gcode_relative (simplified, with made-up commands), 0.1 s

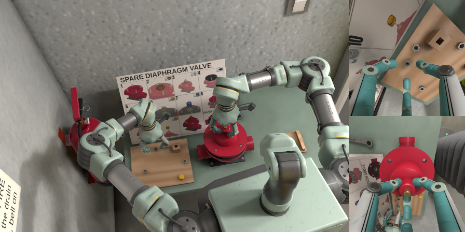R 432 -44 184, 0 0 -100, -78 63 0, 26, tips 0 -20 146, 18 11 146, -18 11 146. L 541 221 50, 0 0 -100, -58 -81 0, 47, tips 0 31 147, 27 -15 147, -27 -16 146. Camera -220 238 1307, 57 -9 -82, -29 -95 -10

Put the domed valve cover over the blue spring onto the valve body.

T1 G91 G1 X0.6 Y0.1 Z-4.2 A0.0 B0.0 C0.0 S10.8
